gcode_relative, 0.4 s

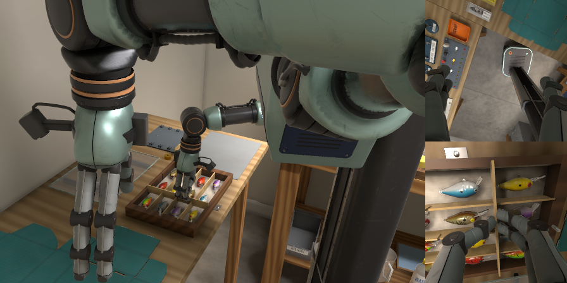R 279 -318 46, 5 11 -99, 34 93 12, 0, tips 0 -7 145, 12 7 146, -12 7 146. L 314 327 461, 0 0 -100, 0 -100 0, 126, tips 0 75 145, 12 -74 147, -12 -74 147. Base. Camera 204 697 763, 0 -89 -46, -100 -4 7

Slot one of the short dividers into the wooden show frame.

T1 G91 G1 X1.7 Y-1.0 Z-1.3 A0.5 B-0.1 C0.0 S0.0
T1 M100 (thumb) 0.0 -9.8 6.6
T1 M100 (index) 0.0 7.2 4.9
T1 M100 (middle) 0.0 7.2 4.9
T2 G91 G1 X-0.3 Y-0.1 Z0.1
